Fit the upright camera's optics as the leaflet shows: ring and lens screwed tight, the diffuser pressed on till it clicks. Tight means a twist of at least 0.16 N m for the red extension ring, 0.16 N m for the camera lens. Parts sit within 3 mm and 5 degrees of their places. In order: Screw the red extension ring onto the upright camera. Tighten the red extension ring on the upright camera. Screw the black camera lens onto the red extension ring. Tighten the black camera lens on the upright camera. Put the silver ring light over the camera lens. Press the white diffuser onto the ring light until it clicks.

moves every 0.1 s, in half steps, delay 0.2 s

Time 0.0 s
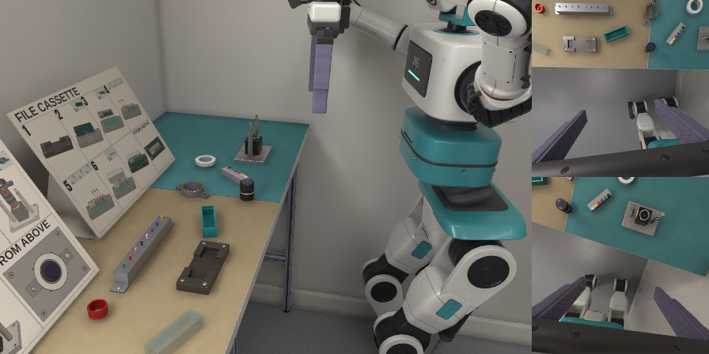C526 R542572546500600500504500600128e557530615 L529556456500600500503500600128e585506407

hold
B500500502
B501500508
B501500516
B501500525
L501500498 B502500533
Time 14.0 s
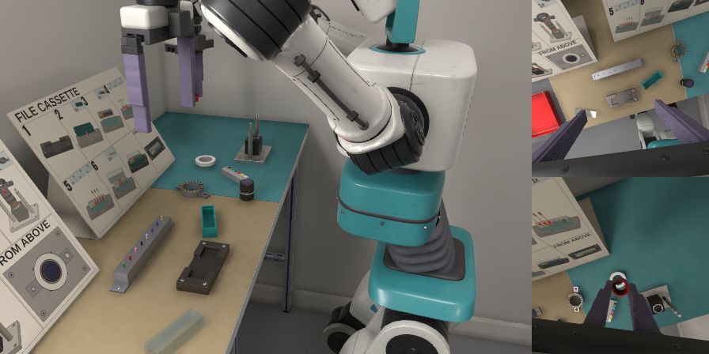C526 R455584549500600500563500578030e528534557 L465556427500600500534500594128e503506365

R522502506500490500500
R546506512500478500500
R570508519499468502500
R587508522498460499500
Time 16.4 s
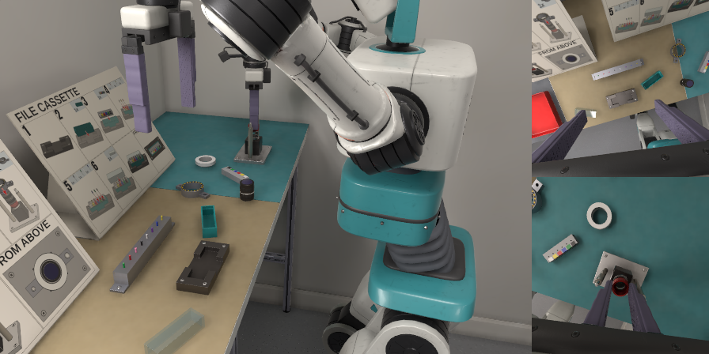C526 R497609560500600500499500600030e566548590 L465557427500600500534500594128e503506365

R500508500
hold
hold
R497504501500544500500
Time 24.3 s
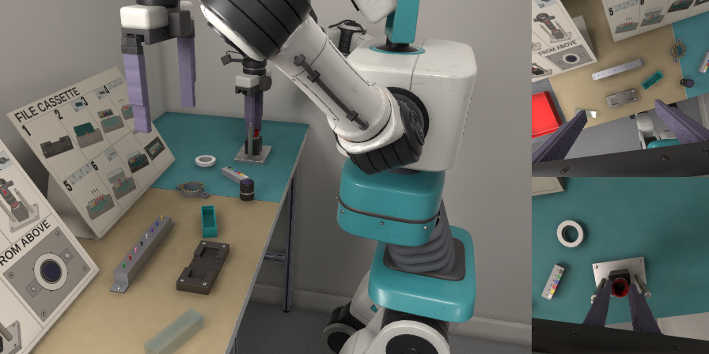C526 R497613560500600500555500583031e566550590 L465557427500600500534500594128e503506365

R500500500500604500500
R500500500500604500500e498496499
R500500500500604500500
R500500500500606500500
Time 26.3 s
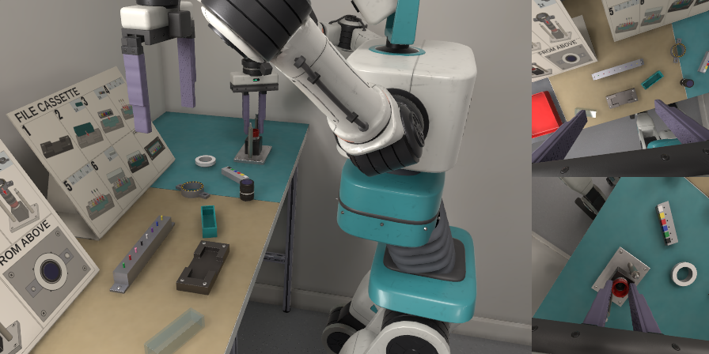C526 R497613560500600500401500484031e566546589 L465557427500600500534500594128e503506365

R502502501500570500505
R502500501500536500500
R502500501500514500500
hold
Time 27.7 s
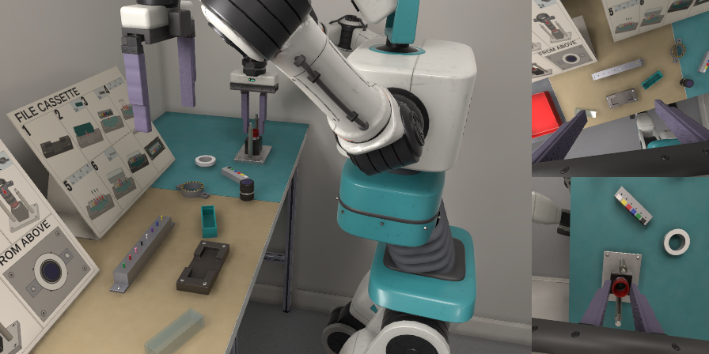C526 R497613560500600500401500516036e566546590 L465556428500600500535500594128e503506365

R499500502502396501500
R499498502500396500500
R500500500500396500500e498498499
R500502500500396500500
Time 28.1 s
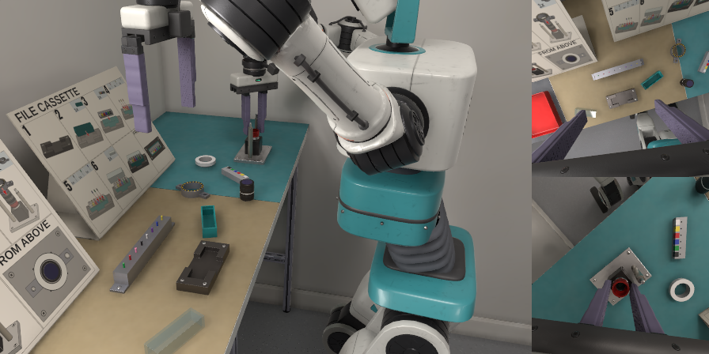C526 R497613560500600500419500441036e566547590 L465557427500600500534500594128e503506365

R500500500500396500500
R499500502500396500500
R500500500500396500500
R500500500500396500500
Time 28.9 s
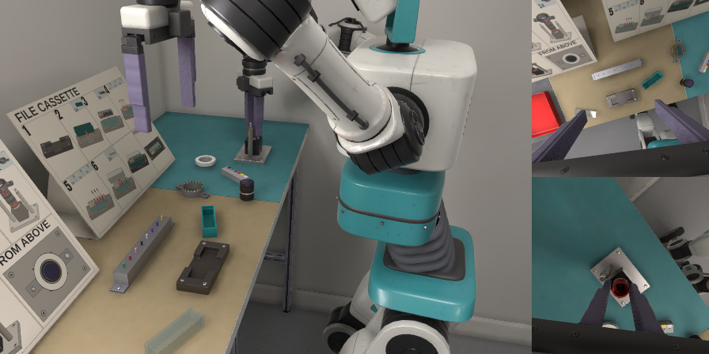C526 R497613560500600500560500420036e566548590 L465556428500600500535500594128e503506365

R500500500501396498500
R500500500501396498500
R500500500500396500500e498498499
R500500500500396500500
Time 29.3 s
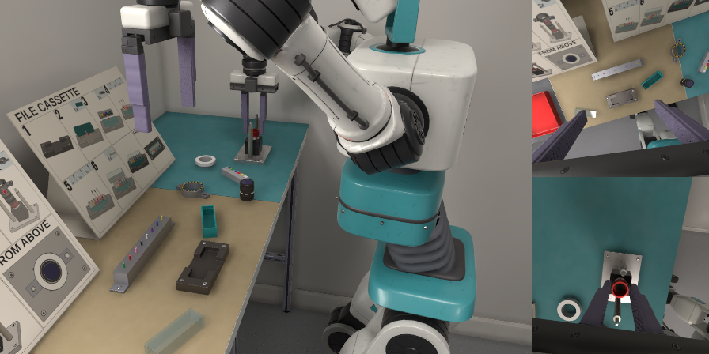C526 R497613560500600500599500487036e566549590 L465556428500600500534500594128e503506365

R500500500500396500500
R500500500500396500500
R500500500500396500500
R500500500500396500500e498496499
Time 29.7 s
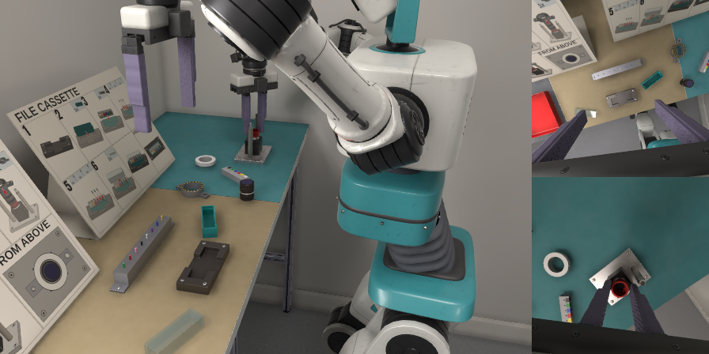C526 R497613560500600500579500562036e566549590 L465556427500600500534500594128e503506365

R499500502500402500464
R499500502500432500500
R500500500500464500500
R500500500500484500500
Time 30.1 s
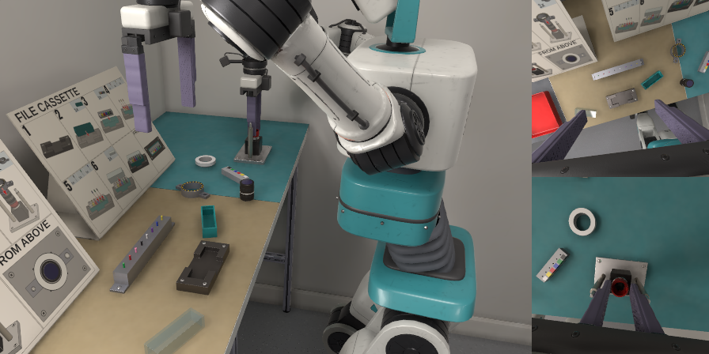C526 R497613561500600500517500599036e566549590 L465556428500600500535500594128e503506365

hold
hold
hold
hold
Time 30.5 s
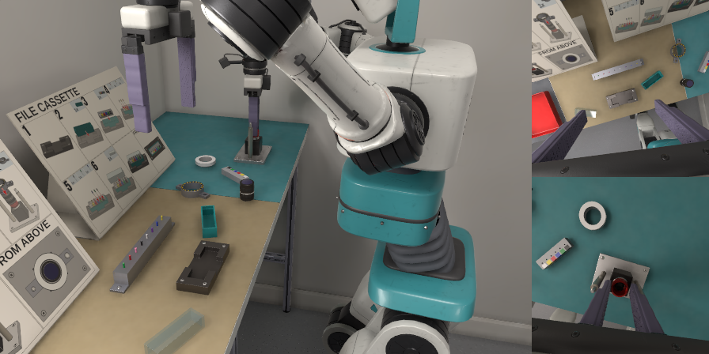C526 R497613561500600500506500600036e566549590 L465556427500600500534500594128e503506365

hold
hold
R499500502501544498500
R499500502501590498500
R501500503500604500500
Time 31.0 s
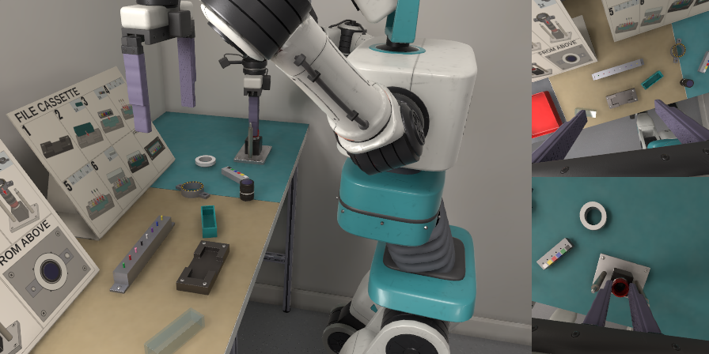C526 R497613560500600500506500600031e566549590 L465556427500600500534500594128e503506365

R501500503502606501500e500496500
R501500503502606501500
R501500503500606500500
R501500503500606500500e497496498
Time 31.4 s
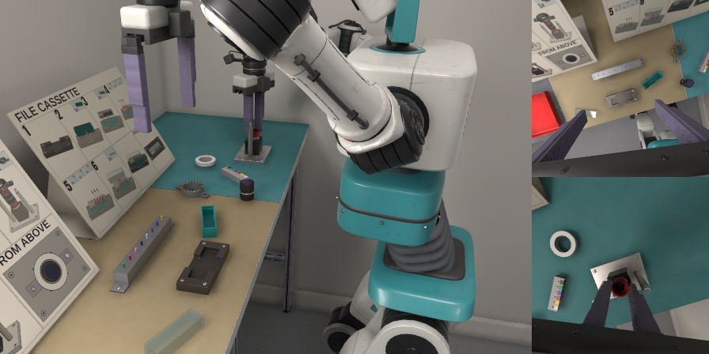C526 R497613560500600500570500571031e566549590 L465556427500600500535500594128e503505364

R501500503500606500500
R501500503500606500500
R501500503500606500500e503492499
R501500503500606500500
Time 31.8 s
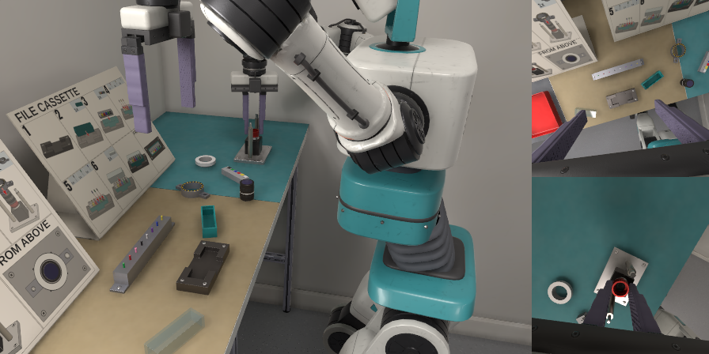C526 R497613560500600500600500500031e566549590 L465557427500600500534500594128e502505364

R501500503501606498500
R501500503501604498500
R501500503500604500500
R501500503500606500500
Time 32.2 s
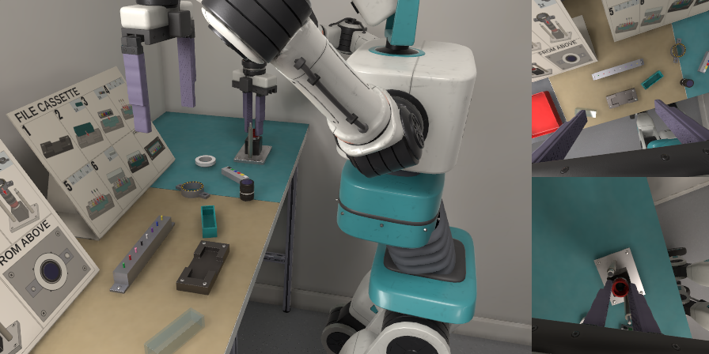C526 R497613560500600500570500429031e566548590 L465556427500600500535500594128e503506365

R501500503500606500500e500492500
R501500503500606500500
R501502503500606500500
R501502503500606500500
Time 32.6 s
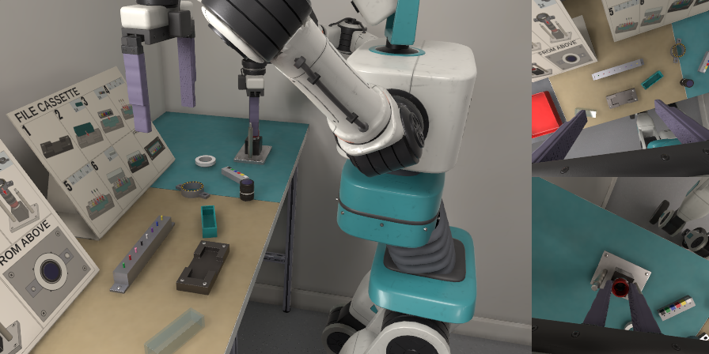C526 R497613560500600500499500400031e566547590 L465556427500600500535500594128e503506365

R501502503500606500500
R501502503500606500500e498496499
R501502503500606500500
R501502503500606500500
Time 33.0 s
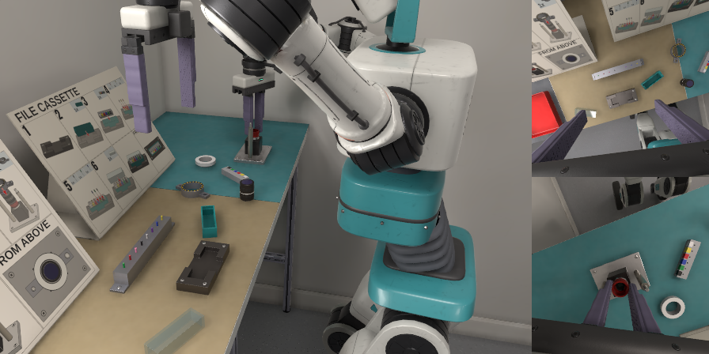C526 R497613560500600500428500431031e566547590 L465557427500600500534500594128e503506365

R501502503500606500500e503492499
R501502503500606500500
R501502503500600500510
R501502503500570500505
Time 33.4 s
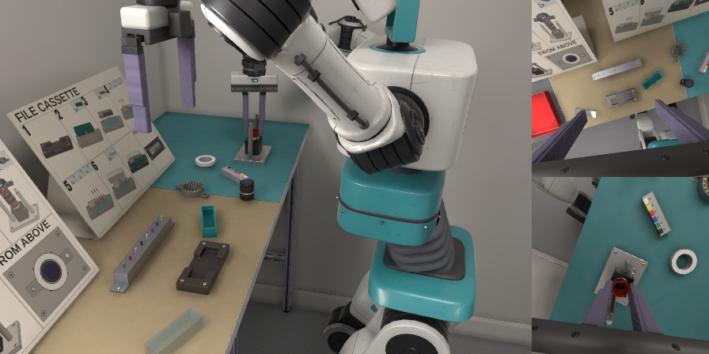C526 R497613560500600500400500503031e566546590 L465557427500600500534500594128e503506365

R499502502500536500500
R499502502500516500500
hold
hold
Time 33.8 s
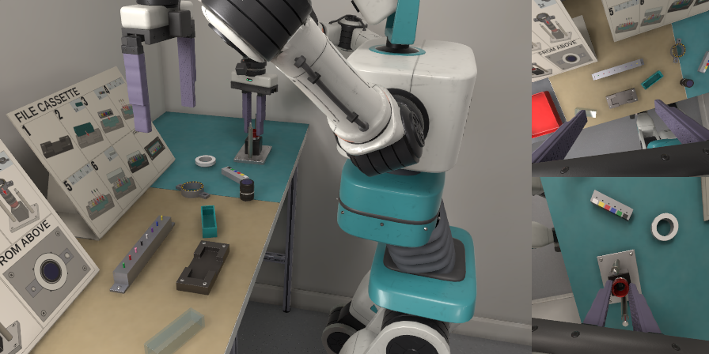C526 R497613560500600500415500553034e566546589 L465556427500600500535500594128e503506365

hold
hold
hold
R500498500500456500500
R500498500500412500500
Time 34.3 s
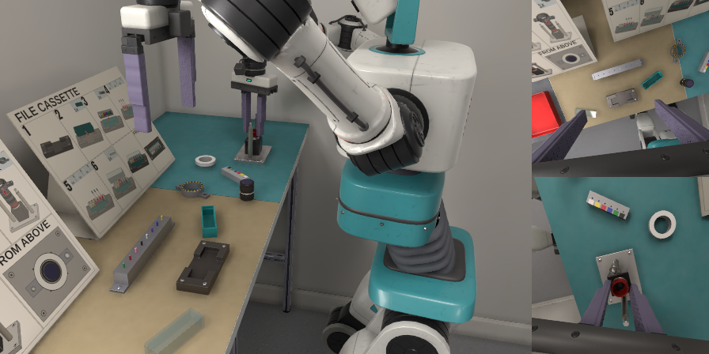C526 R497613561500600500416500555036e566546590 L465556427500600500535500594128e503506365

R502500501500396500500
R502502501500396500500e500498500
R500500500502396501500
R498498499502396501500
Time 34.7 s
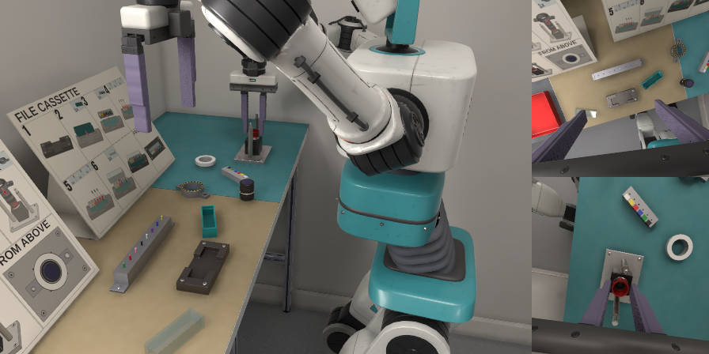C526 R497613561500600500400500506036e566547590 L465556427500600500534500594128e503506365

R500500500500396500500
R500500500498396499500
R500500500500396500500
R498500499500396500500e500498500
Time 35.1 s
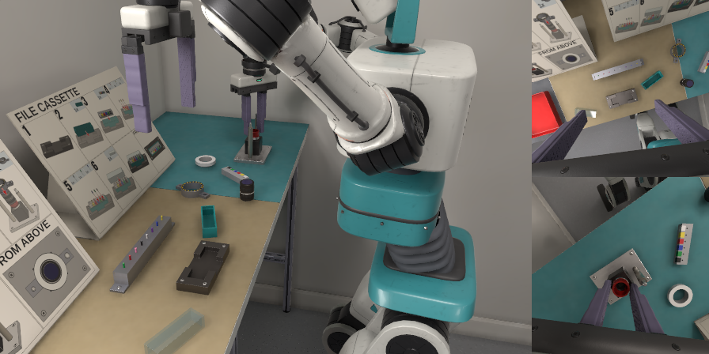C526 R497613561500600500426500433036e566547590 L465557427500600500534500594128e503506365

R491500504499394502500
R497502501498394499500
R503500499500396500500
R498498503502396501500
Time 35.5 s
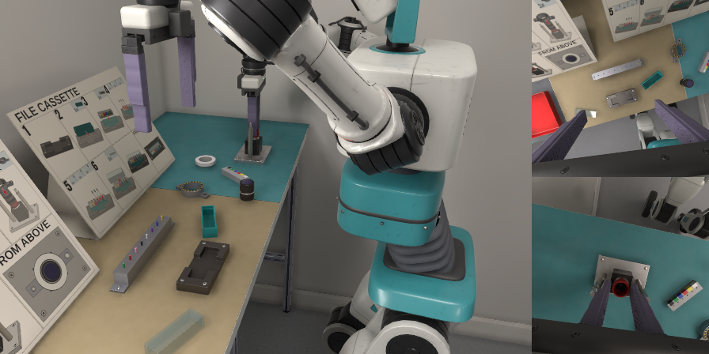C526 R496613560500600500496500400036e566547590 L465557428500600500534500594128e503506365

R499502502500396500500e500500500
R500500500500396500500
R502498501500396500500
R502500501501396498500
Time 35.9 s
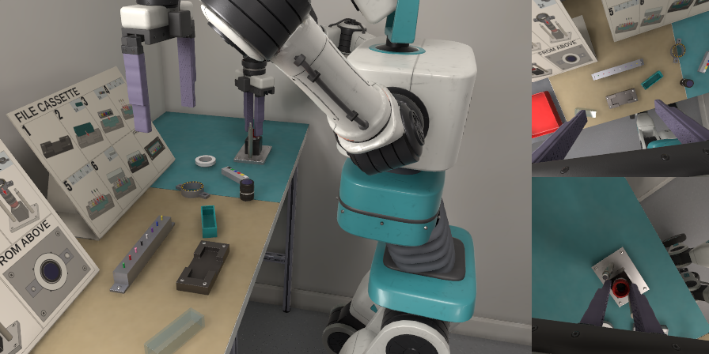C526 R497613561500600500568500427036e566548590 L465556428500600500534500594128e503506365

R500500500501396498500e500498500
R498500499500396500500
R498500499500396500500
R500500500500396500500
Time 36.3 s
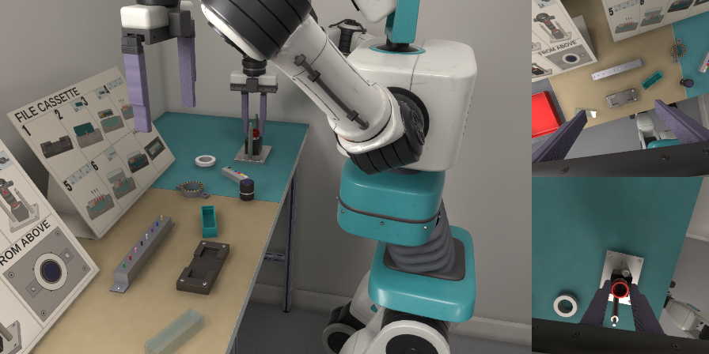C526 R497613561500600500600500497036e566549590 L465557428500600500534500594128e503506365

R500500500500396500500
R500500500500396500500e498496499
R500500500501396498500
R497498501500400500464
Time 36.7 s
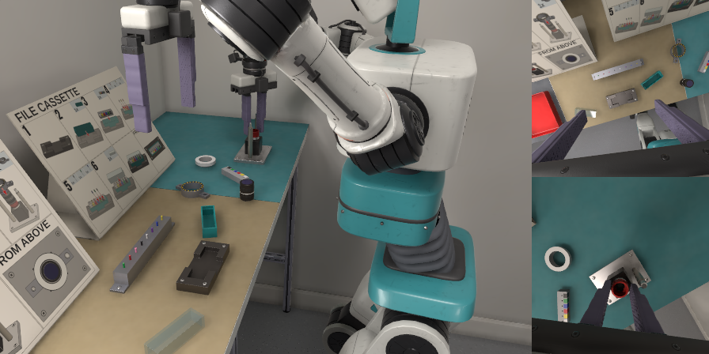C526 R497613561500600500573500569036e566550590 L465556427500600500534500594128e503506365

R493500505500430500500
R500502500500462500500
hold
hold
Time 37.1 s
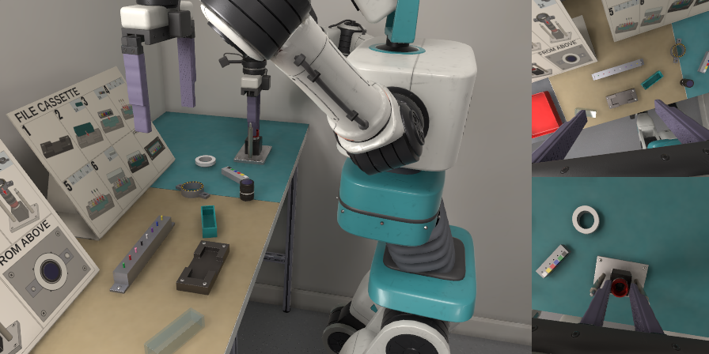C526 R496613560500600500513500599030e566549590 L465557428500600500534500594128e503506365

R502500501501500498500
hold
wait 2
R503500502501544498500
R503500502501588498500
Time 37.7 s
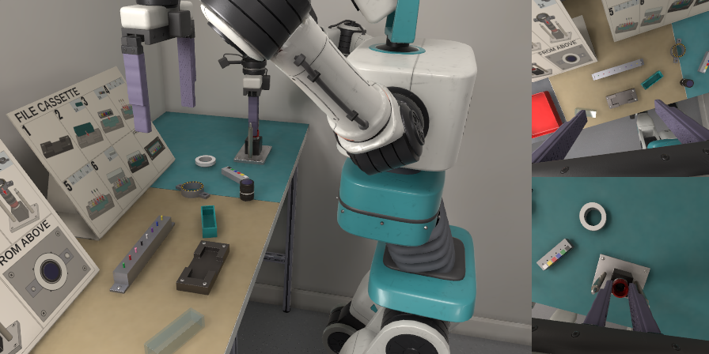C526 R496613560500600500506500600030e566550590 L465557427500600500534500594128e503506365

R503500502500604500500e498494499
R502500501500606500500
R502500501501606498500
R502500501501606498500
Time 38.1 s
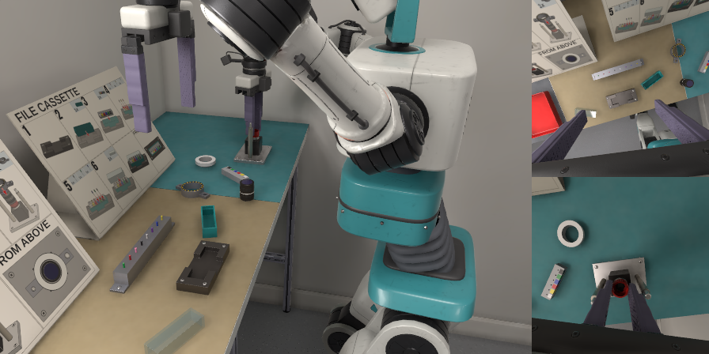C526 R496613560499600500554500584030e566549590 L465556428500600500535500594128e503505365

R502500501500606500500e498496499
R502500501500604500500
R500500500500604500500
R500500500500604500500e498496499
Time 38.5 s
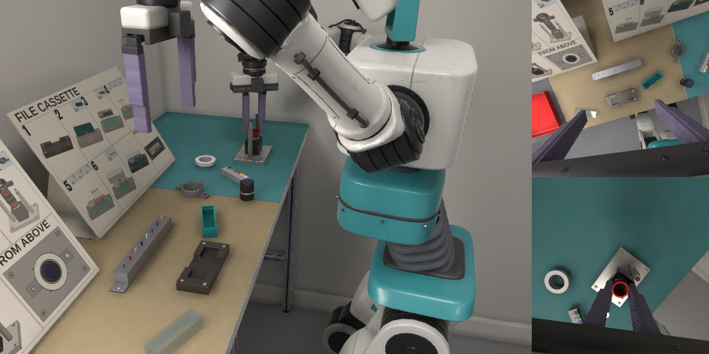C526 R497613560500600500598500519030e566549590 L465556427500600500535500594128e502505364

R500500500500604500500
R500500500500604500500
R500500500500606500500e503492499
R499500502500606500500
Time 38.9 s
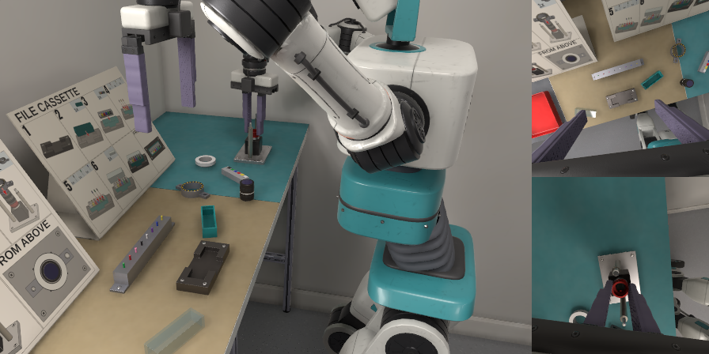C526 R497613560500600500583500444030e566548590 L465557427500600500534500594128e502505364

R499500502500604500500
R499500502500604500500
R499502502500604500500
R499502502500604500500
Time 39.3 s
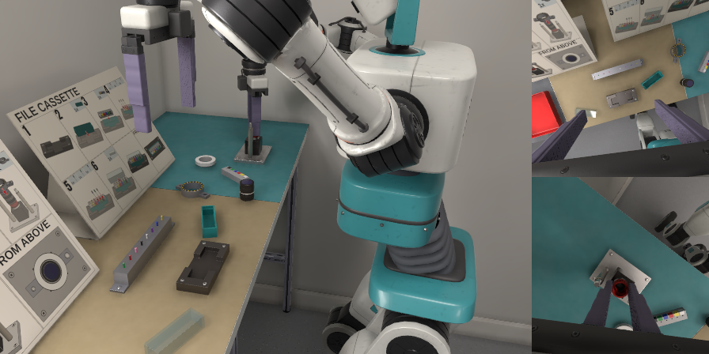C526 R497613560500600500518500402030e566547590 L465556427500600500534500594128e503506365

R499502502502604501500
R498502503502604501500e500494500
R498502503500604500500
R498502503502606501500
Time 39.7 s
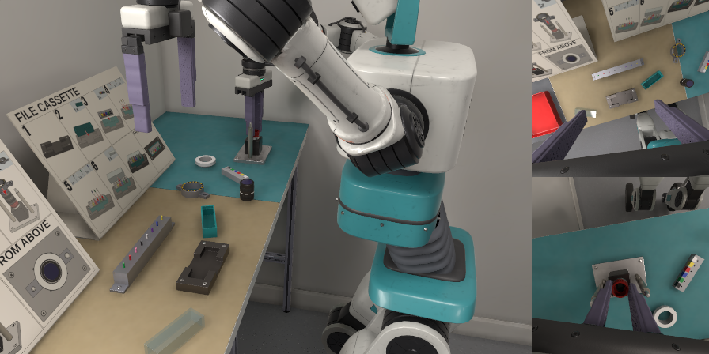C526 R497613560500600500443500418030e566548590 L465556427500600500534500594128e503506365

R500502504502606501500
R500502504500604500500e504492500
R500502504500604500500
R500502504502598501510
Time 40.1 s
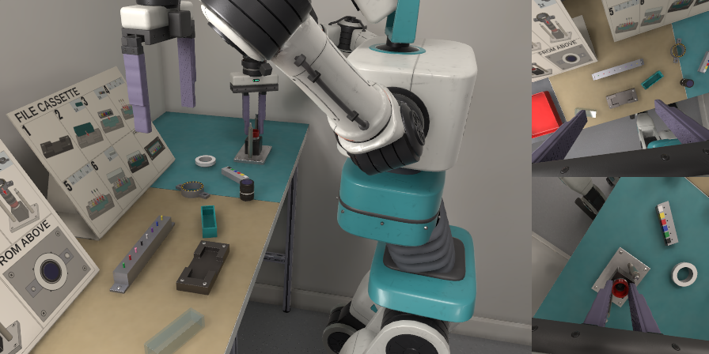C526 R497613560500600500401500484030e566547590 L465557427500600500534500594128e503506365

R500502504502570501506
R501502503501538498500
R502500501500514500500
hold
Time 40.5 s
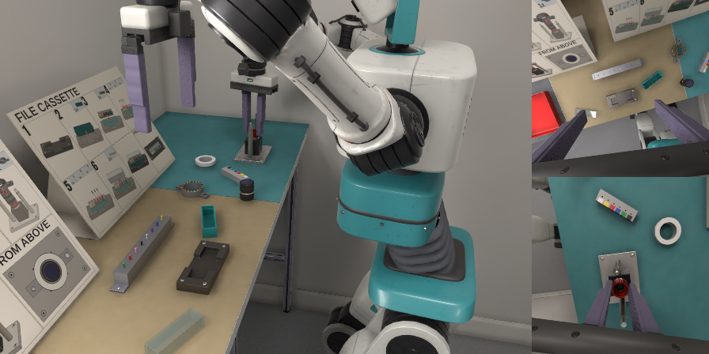C526 R497613560500600500413500549038e566546590 L465556427500600500534500594128e503506365

R500500500
R500500500500500500500
hold
R500500500
